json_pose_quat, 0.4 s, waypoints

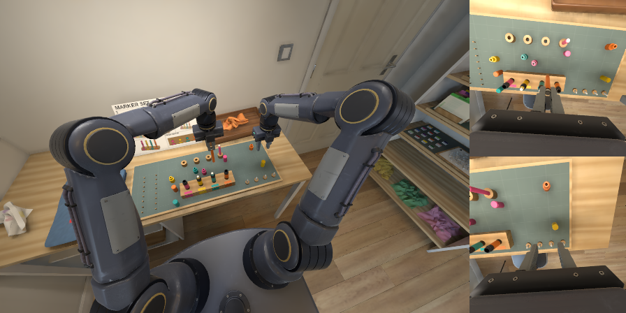R 476 -285 201, 0 0 -100, 1 -100 0, 40. L 502 -48 245, 0 0 -100, 1 -100 0, 9. Base. Camera 45 -22 758, 59 -17 -79, -28 -96 0
{"right": {"position": [0.476, -0.285, 0.201], "rotation": [0.000, 1.000, 0.004, 0.001], "gripper": 0.040}, "left": {"position": [0.502, -0.048, 0.245], "rotation": [0.000, 1.000, 0.005, -0.001], "gripper": 0.009}, "base": [0.000, 0.000, 0.000]}

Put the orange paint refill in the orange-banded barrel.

{"left": {"position": [0.447, -0.091, 0.245], "rotation": [-0.001, 1.000, 0.005, -0.005], "gripper": 0.006}}
